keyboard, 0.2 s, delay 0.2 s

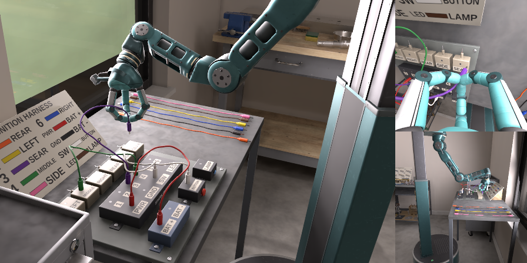R -164 492 990, 10 96 -28, 72 12 68, 0, tips 0 -10 137, 4 2 136, -9 5 137. Base. Camera 1397, 3 46 89, 100 -6 0

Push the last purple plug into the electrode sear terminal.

> f4 x1 thumb 0 -2 1 index 2 2 2 middle -3 1 2
